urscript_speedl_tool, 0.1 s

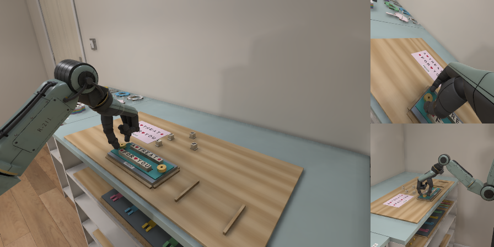R -214 305 569, 0 100 0, 42 0 91, 16, tips 19 31 149, 20 81 150, 8 52 89, -13 48 80. Base. Camera 1220, 0 40 92, 100 1 0

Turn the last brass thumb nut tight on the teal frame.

speedl(in_tool([0.001, 0.003, 0.022, 0.00, 0.00, 0.00]), a=5)
rq_move(221)
set_thumb([0.002, 0.010, 0.000])
set_index([0.003, -0.016, 0.001])
set_middle([0.000, 0.000, 0.000])
set_ring([0.000, 0.000, 0.000])
set_base([0.000, 0.000, 0.00])
